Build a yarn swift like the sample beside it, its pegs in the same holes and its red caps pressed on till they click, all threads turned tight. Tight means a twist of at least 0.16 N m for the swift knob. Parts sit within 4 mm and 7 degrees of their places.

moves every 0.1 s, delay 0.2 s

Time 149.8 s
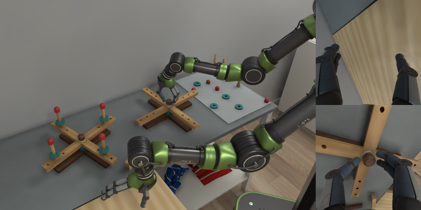C538 R516732557514599493588485455037t500472646i512526647m488527647e609673536 L476720400448585494584553510126t500575645i512426647m488426647e576671412

R501500500500502500500t500503500i500497500m500497500
R501502500500511500500t500505498i500497499m500495498
R501504501500524500500t500518493i500487496m500485495
R502505501500542500500t500529486i500477491m500475490
R503504501500558500500t500533482i500473488m500471487
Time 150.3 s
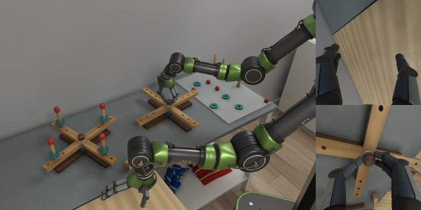C538 R516732557513599492585484450023t500480645i512519647m488521647e609673536 L476720400448585494584553510126t500575645i512426647m488426647e576671412

R504503501500568500500t500531483
R504503501501573500500
R503503501501575500500
R503503500501576499500
R503502500501576499500
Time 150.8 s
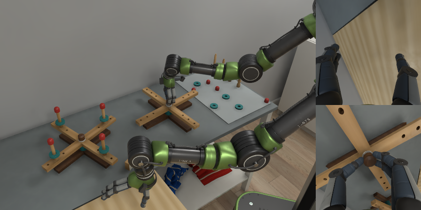C538 R517733557503599484522483404019t500483644i512518646m488520646e605670535 L476720400447585494584553510126t500575645i512426647m488426647e576671412

R503502500501576499500
R503502499501576499500
R503502499500574499500
R503502499500564499500
R503502500500551498500
